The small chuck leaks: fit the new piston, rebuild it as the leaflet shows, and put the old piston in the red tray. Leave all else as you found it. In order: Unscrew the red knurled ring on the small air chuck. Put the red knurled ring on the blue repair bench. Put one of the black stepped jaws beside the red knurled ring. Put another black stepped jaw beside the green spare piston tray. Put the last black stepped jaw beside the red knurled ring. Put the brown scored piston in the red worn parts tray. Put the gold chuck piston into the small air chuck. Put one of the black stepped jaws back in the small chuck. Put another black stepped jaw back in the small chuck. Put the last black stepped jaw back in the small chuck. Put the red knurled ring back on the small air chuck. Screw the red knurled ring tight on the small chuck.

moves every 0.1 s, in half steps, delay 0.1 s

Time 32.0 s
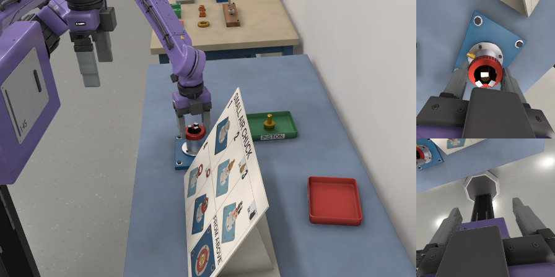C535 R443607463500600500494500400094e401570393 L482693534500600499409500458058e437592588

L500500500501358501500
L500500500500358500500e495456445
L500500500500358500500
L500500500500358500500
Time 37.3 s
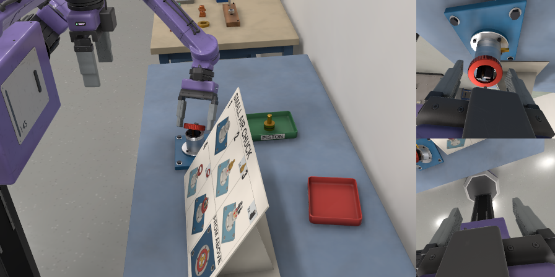C535 R443607463500600500494500400094e401570393 L482690536483581444595500470078e432593596

L500500500500500500460
L500500500500500500460
L500500500500500500490
L500490500500500500490
L499474499500500500490
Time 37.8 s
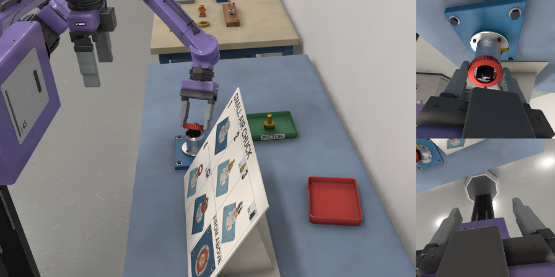C535 R443607463500600500494500400094e401570393 L482690536483581444595500470058e432593596

L500458503506502497500
L500452508515510490500
L503454517524516484500
L506458525531522480500
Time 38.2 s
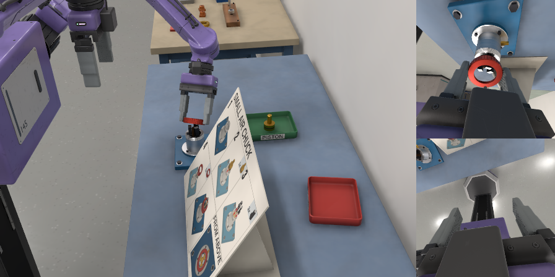C535 R443607463500600500494500400094e401570393 L482683537484584448594498467058e429586594

L506468534532526479500
L505480544531530480500
L503496559530536481500
L502510581532542481500e489484494
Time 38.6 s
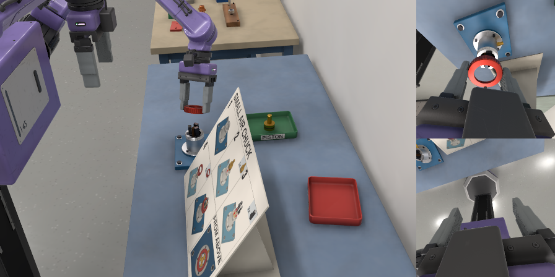C535 R443607463500600500494500400094e401570393 L483678542488593464589494454058e426579589

L502522592534548480500
L501532593534550480500
L502544586532548481500
L503558576528542483500
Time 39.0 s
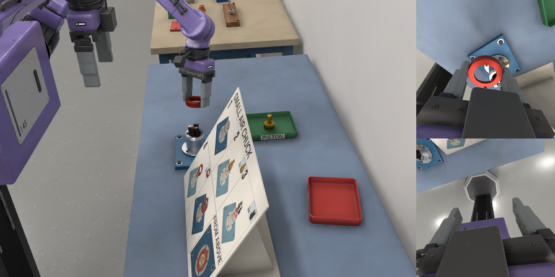C535 R443607463500600500494500400094e401570393 L483681556493599485572495431058e424577589

L503578559521530487500
L502600541e540540500
L499608524e548552500
L499598510
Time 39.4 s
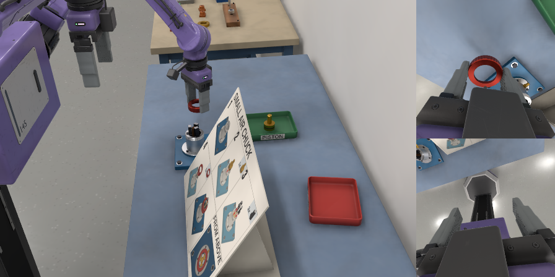C535 R443607463500600500494500400094e401570393 L484693568500600500556500417058e428579587

L500574503
L499550499
L499530499
hold
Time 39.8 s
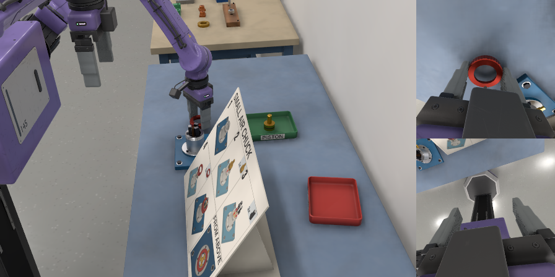C535 R443607463500600500494500400094e401570393 L484708569500600500556500417058e435587587

hold
hold
hold
L500506500500500500516
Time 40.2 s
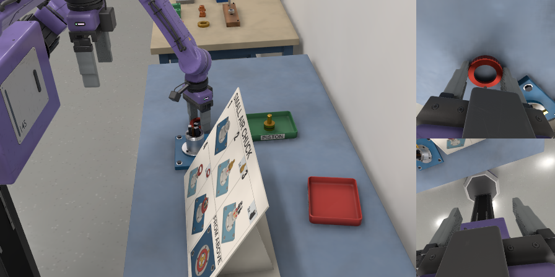C535 R443607463500600500494500400094e401570393 L484709569500600500556500417058e435588586

hold
hold
hold
L500488500
L500466500
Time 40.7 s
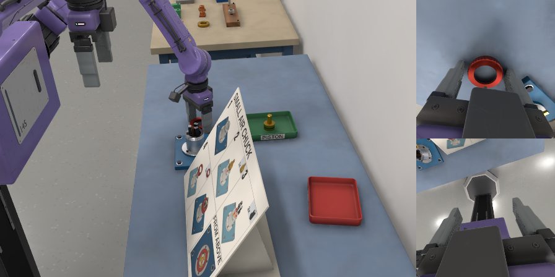C535 R443607463500600500494500400094e401570393 L484709569500600500556500417074e435588586

L499434496
L497406486e453450507
L493396470500506500460e451448505
L491402452500518500460
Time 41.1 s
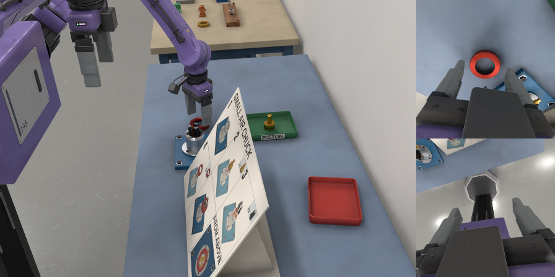C535 R443607463500600500494500400094e401570393 L484700568500600500556500417074e431582587

L487420431501532501466
L484438411500544503500
L481448397500552503500
L479452390499552501500e500484475
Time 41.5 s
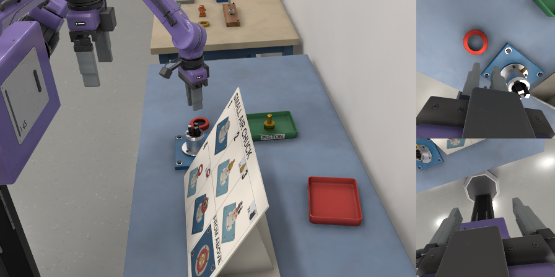C535 R443607463500600500494500400094e401570393 L481685558501600501542500409023e424575585

L479460396500550500500e503490475
L482474412500544500500
L487500436500532500500
L493532459499518501500
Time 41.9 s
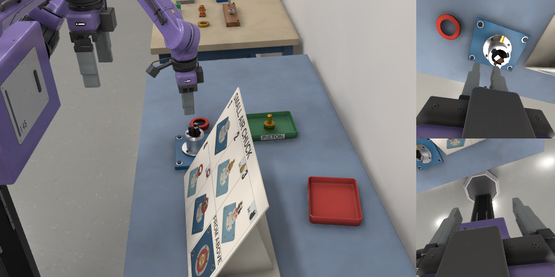C535 R443607463500600500494500400094e401570393 L478678540500600501513501401023e425572580

L496552476
L499558490
L500550497
L500542500
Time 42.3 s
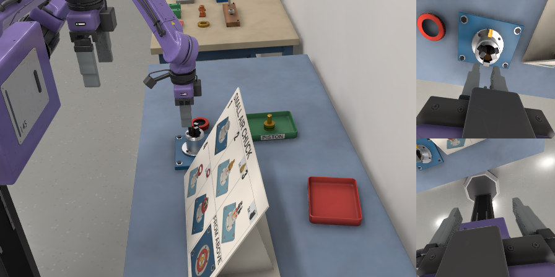C535 R443607463500600500494500400094e401570393 L477685534500600501505501400023e429575575

L500528500
L500516500
hold
hold
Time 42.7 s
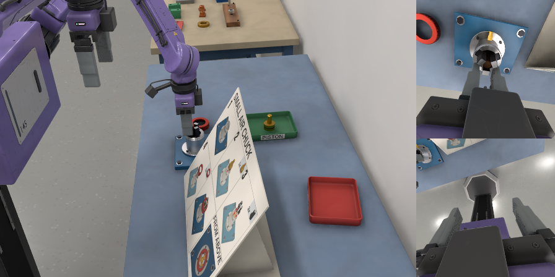C535 R443607463500600500494500400094e401570393 L477691534500600500505500400023e432577574

hold
L499498501500500500477
hold
L500500500
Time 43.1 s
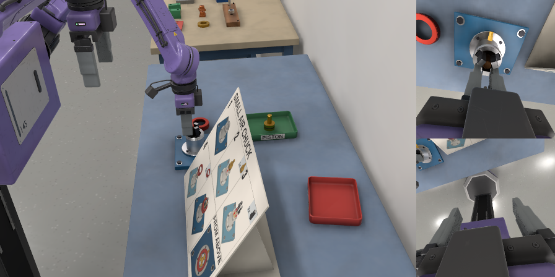C535 R443607463500600500494500400094e401570393 L477691534500600500505500400011e432577574

hold
L500496500
L499478499e490492513
L499452501
L497424503
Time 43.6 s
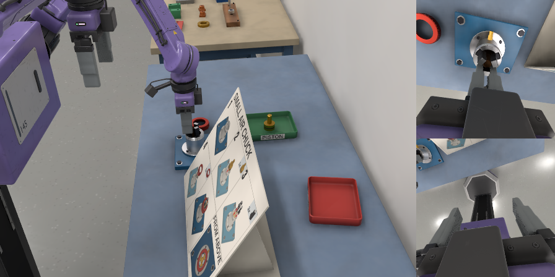C535 R443607463500600500494500400094e401570393 L477689534500600500505500400011e432577574

L494412511500502500500
L487430521500510500500
L480462534500520500500
L471498558500532500500e467510565
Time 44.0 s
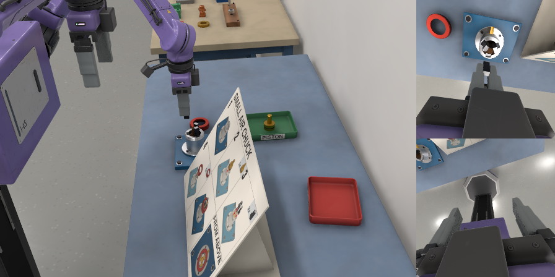C535 R443607463500600500494500400094e401570393 L475676536500600500502500400011e424571579

L462520578500540500500e465522581
L457530589500546500500e460530589
L454534589500548500500e457532584
L458538577501548501500e462536572
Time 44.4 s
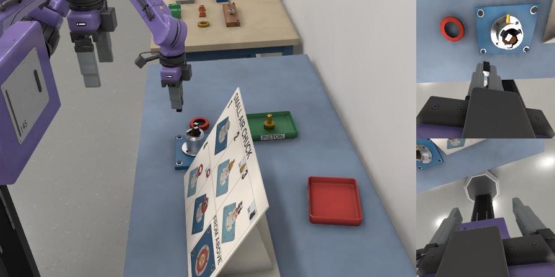C535 R443607463500600500494500400094e401570393 L469679549501600499478500403011e418574592

L464546563501544501500
L472572551503532500500
L478598543e520542525
L485606530
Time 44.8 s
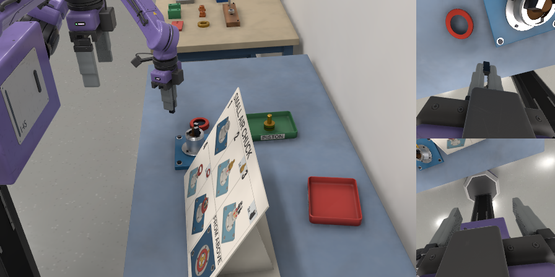C535 R443607463500600500494500400094e401571393 L463688561500600500455500411011e413581604

L492592514500500500500
L499566504
L499544499
L501522499
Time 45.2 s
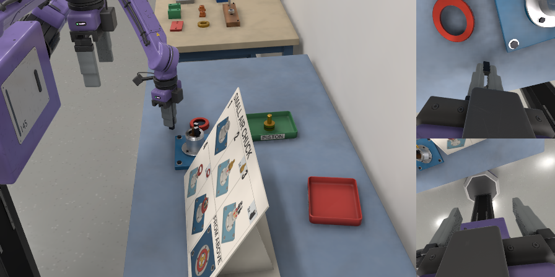C535 R443607463500600500494500400094e401570393 L462704563500600500454500411011e420587604

hold
L500502500
hold
hold
L500500500500500500512
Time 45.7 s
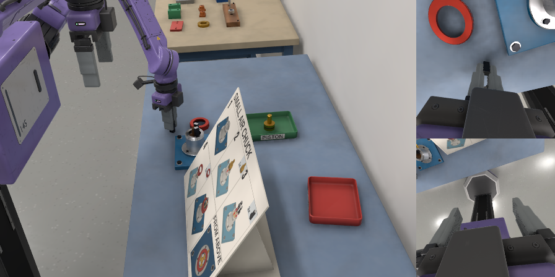C535 R443607463500600500494500400094e401570393 L462706563500600500454500411011e422588603

hold
L500500500
hold
L500496500
L500476500e483494509
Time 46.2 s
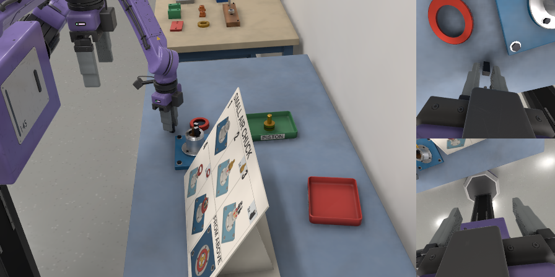C535 R443607463500600500494500400094e401570393 L462706563500600500454500411023e422588603

L501450499e468482513
L506418491e453470513
L511398483500502500500e455462503
L524400462500514500500e474466489
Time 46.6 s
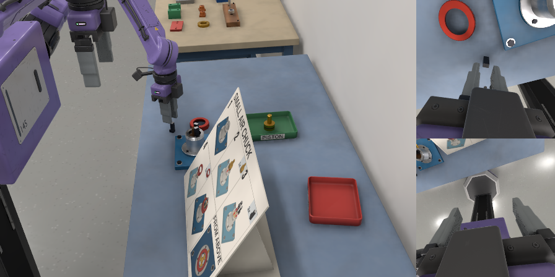C535 R443607463500600500494500400094e401570393 L462696563501600500454500411023e417586605

L538416445501526501500e505476475
L553438423501538501500
L563456410501544501500
L567466400499548501500
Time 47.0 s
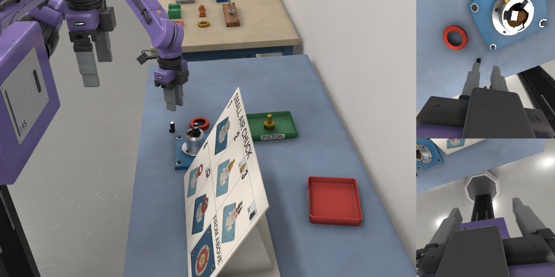C535 R443607463500600500494500400094e401570393 L469682553500600501441501420023e416581601

L567472398499548501500
L560478408497544500500
L550492423499538499500e553520451
L535520447499526499500
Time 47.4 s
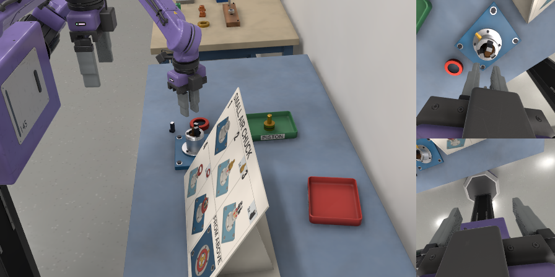C535 R443607463500600500494500400094e401570393 L480677536499600500421500439023e428581589

L522548469
L511560486
L504556496
L501546499
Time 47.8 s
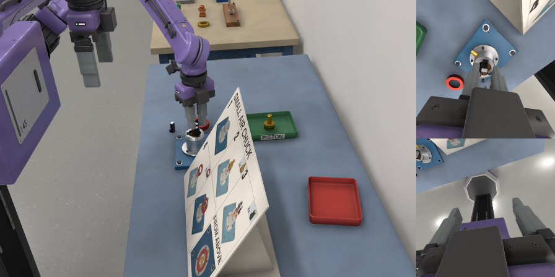C535 R443607463500600500494500400094e401570393 L484684530499600500416500446023e435586583

L499538501
L499524501
hold
L500502500
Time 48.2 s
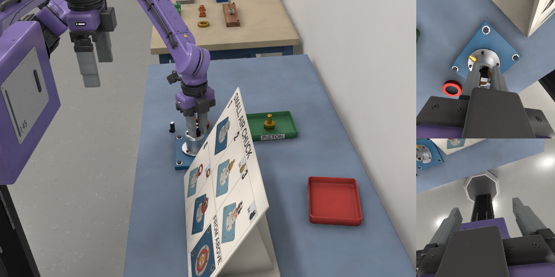C535 R443607463500600500494500400094e401570393 L484690530500600500416500446023e438588582

hold
hold
L500500500500500500477
hold
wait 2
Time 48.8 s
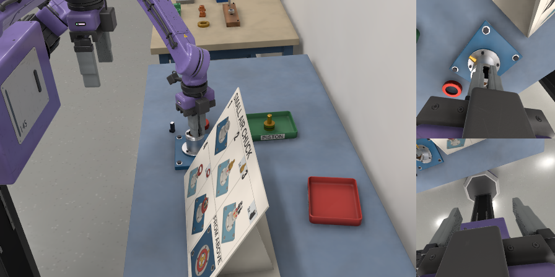C535 R443607463500600500494500400094e401570393 L484691530500600500416500446011e438588582

L500490500
L500470500
L503444500e480482514
L503420500e472474517
L507420504500502500500
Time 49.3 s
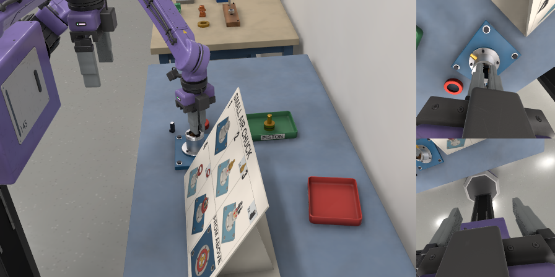C535 R443607463500600500494500400094e401570393 L484686530500600500416500446011e436587583

L514440508500508500500
L526472517500516500500
L538498524500526500500
L551514531500534500500
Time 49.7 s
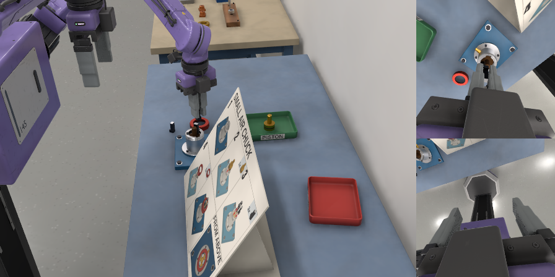C535 R443607463500600500494500400094e401571393 L486675531500600500414500450011e433584585

L558524535500540500500
L560530536500542500500
L555534535501544499500
L550540529500542497500
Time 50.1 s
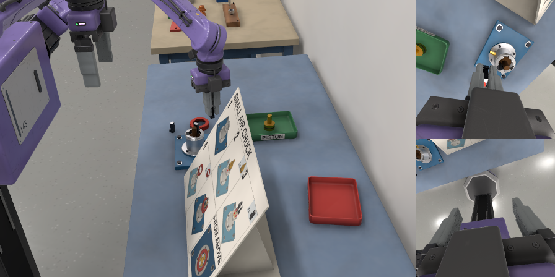C535 R443607463500600500494500400094e401570393 L496678537499600500405499470011e437591586

L545548525500536497500e524552504
L538566524500526500500
L531588520500514500500
L521598513
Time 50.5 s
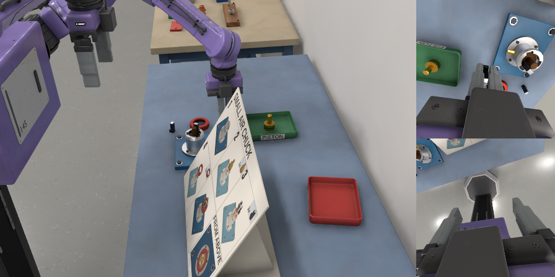C535 R443607463500600500494500400094e401570393 L504687542500600500400500493011e441599587

L510588504500502497500
L503566500
L499544499
L499528499
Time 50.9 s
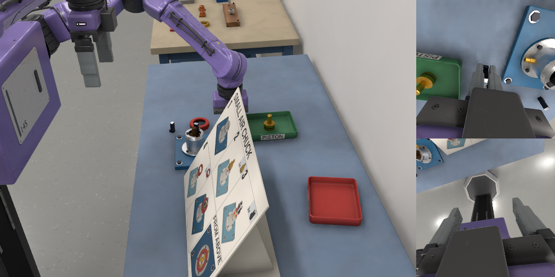C535 R443607463500600500494500400094e401570393 L507702544500600500400500495011e445608584

hold
hold
hold
L500502500500500500512
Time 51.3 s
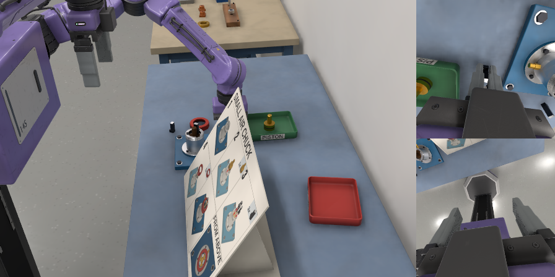C535 R443607463500600500494500400094e401570393 L507706543500600500400500495011e446609583

hold
hold
hold
L499494499
L499472499
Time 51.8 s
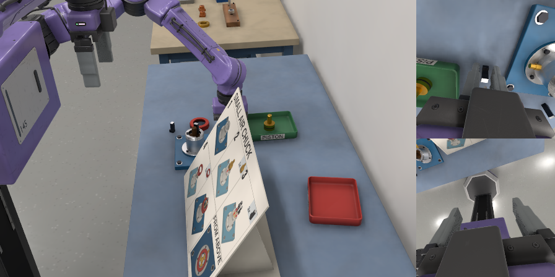C535 R443607463500600500494500400094e401570393 L507706543500600500400500495023e446609583

L497442500e485472516
L489408497e476458524
L476388496500502500500
L459396490500520500500
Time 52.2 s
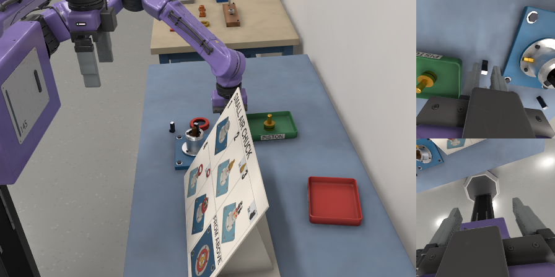C535 R443607463500600500494500400094e401570393 L506698543500600500400500495023e444605586

L445416488500538500500
L431440485501554501500
L424452484500560503500
L426466484500558503500
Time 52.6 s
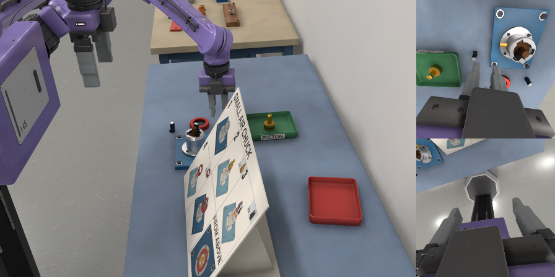C535 R443607463500600500494500400094e401570393 L498682541501600500401501513023e437596592

L438482486500550503500
L452510489501534501500e489508520
L466536492501520501500
L480554494
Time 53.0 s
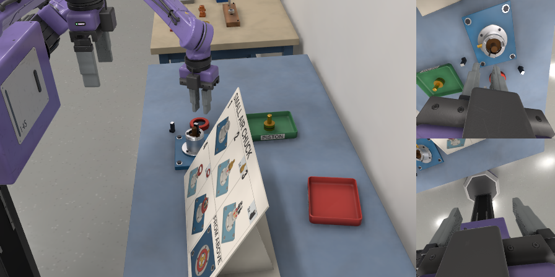C535 R443607463500600500494500400094e401570393 L486678539500600500410500543023e432595597

L491558497
L496552499
L499542499
L500526500
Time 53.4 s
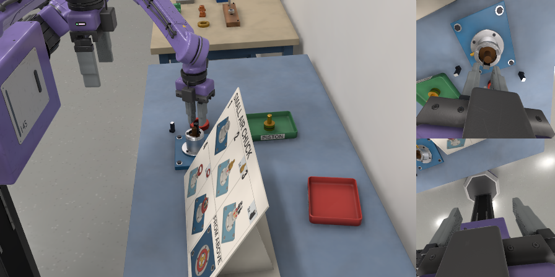C535 R443607463500600500494500400094e401570393 L484687538500600500411500546023e434598597

hold
hold
hold
L499500501500500500477
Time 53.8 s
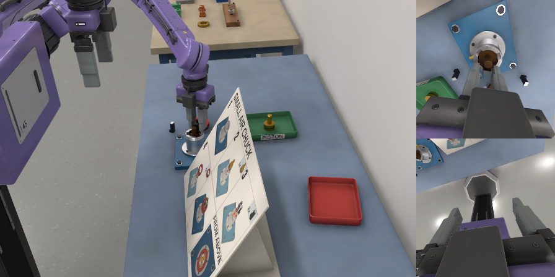C535 R443607463500600500494500400094e401570393 L484691538500600500411500546023e435599596

hold
hold
hold
L500496500
L499476499
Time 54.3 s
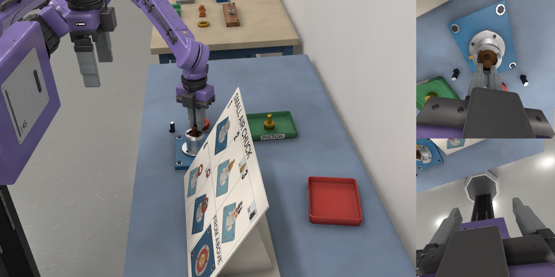C535 R443607463500600500494500400094e401570393 L484691538500600500411500546011e435599596

L501454501e487488510
L510438513499496499500
L524440530500492500500
L549464559500486500500
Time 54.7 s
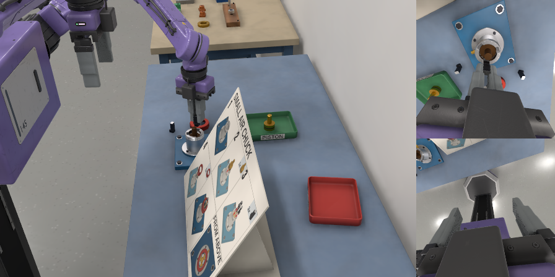C535 R443607463500600500494500400094e401570393 L485683539500600500411500545011e433598598

L569494581500478500500
L580524598500472500500
L580544598500470500500
L564574580500478500500e521548498
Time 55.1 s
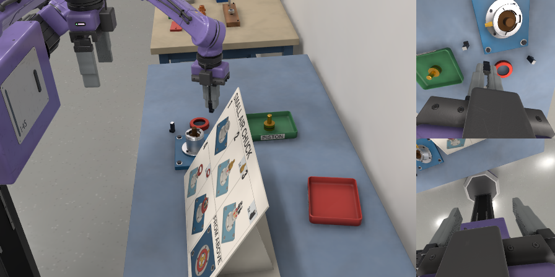C535 R443607463500600500494500400094e401570393 L496682553500600499406500533011e432599600

L546598556e527560496
L524604530
L511590511
L503568503
